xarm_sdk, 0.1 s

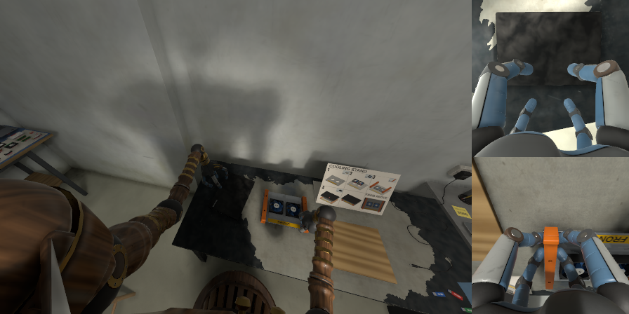R 558 -328 35, 16 0 -99, 68 73 11, 33, tips 0 -26 177, 27 2 177, 2 26 177, -25 -2 177. L 702 286 113, -9 -41 -91, -82 -48 30, 100, tips 0 60 179, 59 0 179, 0 -59 179, -59 0 179. Base. Camera 114 19 1051, 66 15 -73, 23 -97 0
right.set_servo_cartesian([558.2, -328.4, 34.7, 173.7, 6.5, 136.4])
right.set_gripper_position(142)
right.move_thumb(0.0, -26.0, 177.4)
right.move_index(26.7, 2.5, 177.4)
right.move_middle(2.1, 26.2, 177.3)
right.move_ring(-25.2, -2.1, 177.0)
left.set_servo_cartesian([702.4, 285.8, 113.0, 161.7, -17.3, -53.9])
left.set_gripper_position(434)
left.move_thumb(0.0, 59.8, 178.9)
left.move_index(59.5, 0.0, 179.1)
left.move_middle(0.0, -59.5, 179.1)
left.move_ring(-59.5, 0.0, 179.1)
base.move(0.0, 0.0, 0.0)

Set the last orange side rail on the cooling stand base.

right.set_servo_cartesian([558.1, -328.3, 35.0, 173.6, 6.6, 136.3])
right.set_gripper_position(75)
right.move_thumb(2.0, -13.1, 170.6)
right.move_index(7.8, -11.5, 166.6)
right.move_middle(-11.7, 8.2, 167.4)
right.move_ring(-9.9, 10.9, 168.8)
left.set_servo_cartesian([702.7, 285.8, 112.7, 161.7, -17.3, -53.9])
left.move_thumb(0.0, 59.8, 179.0)
left.move_index(59.8, 0.0, 179.1)
left.move_middle(0.0, -59.8, 179.1)
left.move_ring(-59.8, 0.0, 179.1)
base.move(-0.1, 0.0, 0.0)
